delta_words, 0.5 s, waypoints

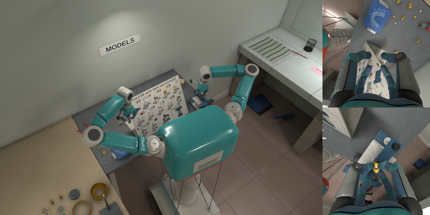R 304 1348 1252, 0 100 1, 91 -1 41, 15, tips 0 -14 123, 13 0 123, 0 14 123, -14 0 123. L -180 1244 957, 0 100 0, -94 0 -33, 34, tips 0 23 123, 24 0 123, 0 -24 123, -23 0 124. Base. Camera 1474, 1 77 64, 100 -2 0

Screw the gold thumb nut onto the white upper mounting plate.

R right 1 up 1 tipnear 1 ccw 6 open 19t500492500i517500502m500510501r485500502 L away 1 tipaway 0 close 1t500499500i500500500m500500500r500500500 B500500500
